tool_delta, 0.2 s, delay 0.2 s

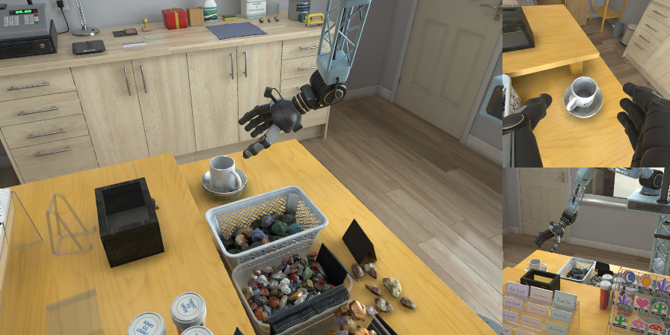R -4 567 964, -78 62 3, 2 -2 100, 124, tips 0 -75 176, 30 73 178, 0 73 178, -30 73 178. Camera 767, 0 57 82, 100 0 0

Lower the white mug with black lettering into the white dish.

R508500484501500500501t500500500i500500500m500500500r500500500
